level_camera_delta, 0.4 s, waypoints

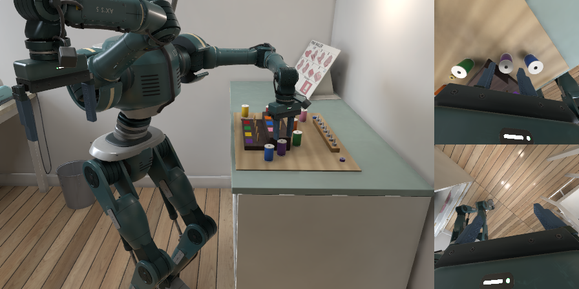R -284 229 621, 0 100 0, -59 0 -81, 110. L 232 482 1182, 0 100 0, -87 0 -49, 47. Base. Camera 568, 0 40 92, 100 0 0

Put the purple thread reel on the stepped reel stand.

R500500500 L499529503500501500500 B500500500
